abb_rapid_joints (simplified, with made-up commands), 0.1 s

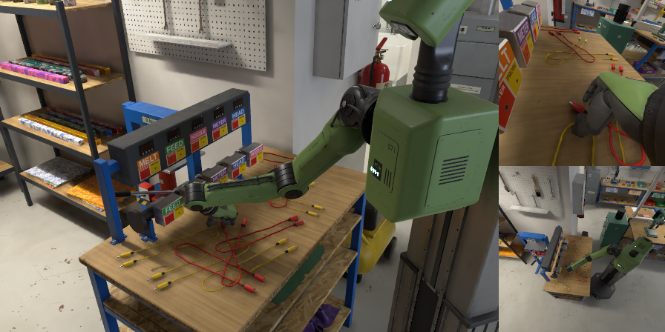R joints 18 31 66 -113 160, 372 -515 22, 8 -33 -94, -99 -15 -3, 17, tips 17 24 107, 17 67 108, 6 43 75, -10 40 66. Torso joints 851. Base. Camera 579 622 855, -24 -85 -47, -96 28 -3
MoveAbsJ [17.6,31.4,65.7,-113.3,160.5], v10, fine, tool0;
g_MoveTo 16.9;
Set_thumb [17.3,23.5,106.7];
Set_index [17.5,67.3,108.0];
Set_middle [5.8,43.4,74.6];
Set_ring [-10.2,39.9,66.4];
Set_torso [850.9];
Set_base [0.0,0.0,0.0];

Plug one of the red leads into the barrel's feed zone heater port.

MoveAbsJ [17.6,31.4,65.8,-113.3,160.5], v10, fine, tool0;
g_MoveTo 14.7;
Set_thumb [17.3,26.5,106.7];
Set_index [17.8,66.5,107.9];
Set_middle [5.8,43.5,74.6];
Set_ring [-10.2,39.4,67.0];
Set_base [0.1,0.0,0.0];
